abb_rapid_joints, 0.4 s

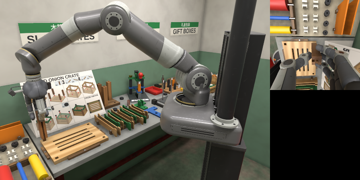R joints -27 48 -17 71 -8 71 23, 720 189 157, 5 -3 -100, 84 -54 6, 22, tips 0 -21 176, 30 11 176, 0 24 179, -30 11 176. Torso joints 762. Base. Camera 54 801 570, 29 -89 -34, -95 -31 0
MoveAbsJ [-26.8,48.0,-16.9,71.2,-7.6,70.7,23.2], vmax, fine, tool0;
g_MoveTo 22.0;
Set_thumb [0.0,-20.9,175.9];
Set_index [30.3,10.6,175.8];
Set_middle [0.0,24.4,179.2];
Set_ring [-30.3,10.6,175.8];
Set_torso [762.1];
Set_base [0.0,0.0,0.0];

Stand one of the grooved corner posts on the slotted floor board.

MoveAbsJ [-27.8,48.1,-17.2,73.5,-6.9,66.8,25.3], vmax, fine, tool0;
g_MoveTo 7.2;
Set_thumb [0.0,-9.7,171.7];
Set_index [30.3,10.9,175.8];
Set_middle [0.0,6.2,172.6];
Set_ring [-30.3,11.4,175.9];
